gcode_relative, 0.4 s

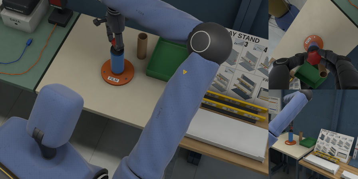R 603 203 216, 0 0 -100, 60 80 0, 30, tips 0 -26 175, 15 22 176, -15 29 178. Camera -167 -453 1445, 44 31 -84, 62 -79 2

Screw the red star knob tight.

G91 G1 X-0.1 Y0.8 Z2.3 A0.0 B0.0 C0.0 S35.0
M100 (thumb) 0.0 -22.0 7.2
M100 (index) 0.0 8.8 1.7
M100 (middle) 0.0 20.3 5.1
